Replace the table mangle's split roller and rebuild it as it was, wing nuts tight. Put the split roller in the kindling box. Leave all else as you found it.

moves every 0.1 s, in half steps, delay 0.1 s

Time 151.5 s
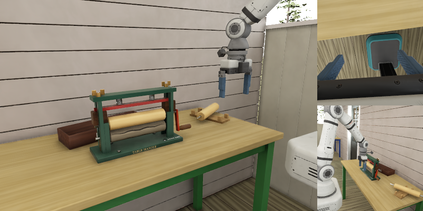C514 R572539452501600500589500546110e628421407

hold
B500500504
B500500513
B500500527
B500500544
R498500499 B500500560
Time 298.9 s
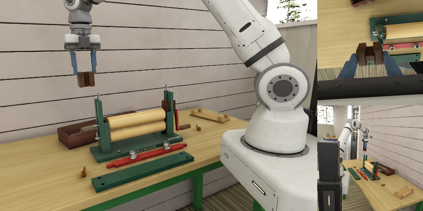C514 R439514444500600500587500550051e524437411

R526530518
R515568510
R507580505
R503566502
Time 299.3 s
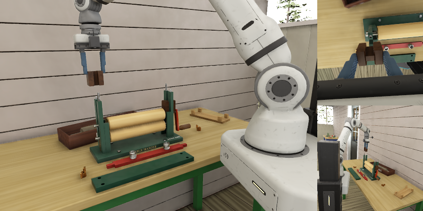C514 R445520448501600500587500550051e527436412

R502542501
R500518500
R500506500
hold
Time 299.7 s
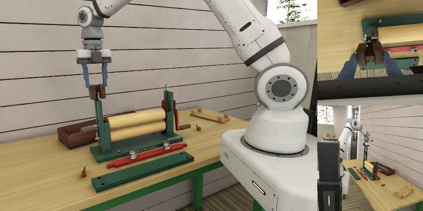C514 R445528448501600500587500550051e525437413

hold
R501504498
R501508498500502500500
R500512500
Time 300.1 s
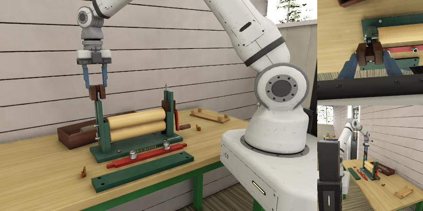C514 R445529448501600500587500549051e525437413

R500512500
R500508500
hold
hold
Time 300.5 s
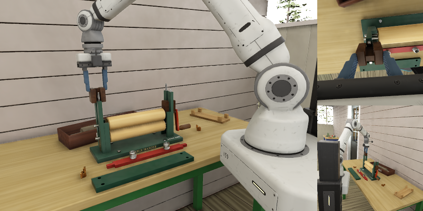C514 R445531448501600500587500549051e525437413

R500508500
R500520500
R500538500
R500550500
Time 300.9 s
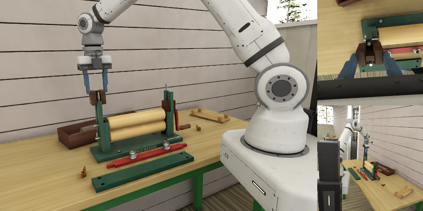C514 R445534448501600500587500549051e524438414

R500556500
R500556500
R500552500
R500548500
